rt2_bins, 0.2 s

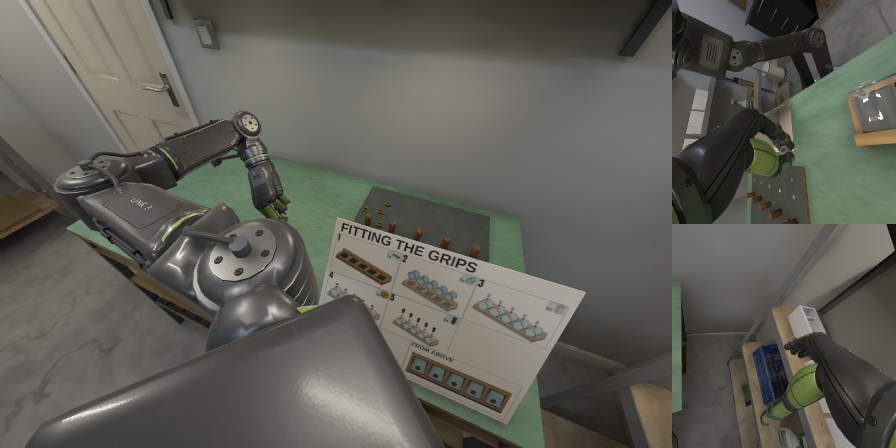R 505 -189 505, 0 0 -100, 100 0 0, 96, tips 15 -12 123, 21 106 124, 4 106 125, -13 107 122, -28 104 102. L 110 554 167, 39 -11 -91, 33 94 3, 3, tips 15 -37 124, 23 -53 125, 7 -58 125, -10 -43 56, -22 -42 51. Base. Head 66 46. Camera 53 75 615, 28 63 -72, 91 -41 0

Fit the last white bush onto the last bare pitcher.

0 128 128 128 128 128 128 0 128 128 128 128 128 128 128 128 128 128 128 128 128 128 128 88 137 129 133 158 147 255 128 128 128 128 128 128 128 128 128 128 128 128 128 128 128 128 128 128 128 128
